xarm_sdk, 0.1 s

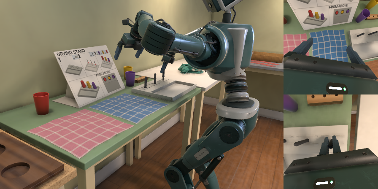R 472 -242 94, 33 6 -94, 17 -98 0, 13. L 401 268 263, 55 -20 -81, -34 -94 -1, 110. Base. Camera -258 1165 436, 51 -80 -31, -84 -54 3
right.set_servo_cartesian([472.0, -241.6, 94.2, -179.7, -19.7, 9.9])
right.set_gripper_position(98)
left.set_servo_cartesian([400.6, 268.0, 262.6, -179.6, -35.8, -20.3])
left.set_gripper_position(850)
base.move(0.0, 0.0, 0.0)

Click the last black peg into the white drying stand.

right.set_servo_cartesian([472.4, -241.3, 88.0, -179.8, -19.8, 9.8])
right.set_gripper_position(0)
base.move(-0.1, -0.1, 0.0)
